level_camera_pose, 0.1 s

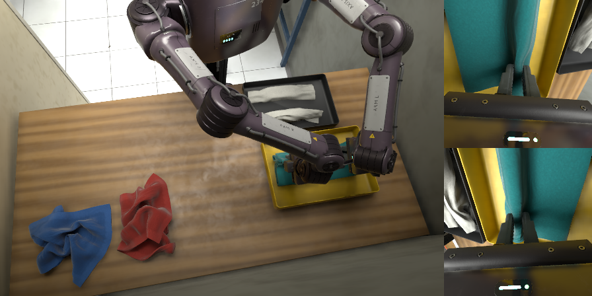R 257 956 293, -7 91 42, 16 42 -89, 13. L 440 956 325, -7 91 41, -15 -42 89, 14. Base. Camera 1012, 3 94 33, 100 -3 0
R564739323493591542516542411013 L610739331493591541485458589014 B500500500

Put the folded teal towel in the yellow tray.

R564739323493591541516541410010 L610739331493591541485459590010
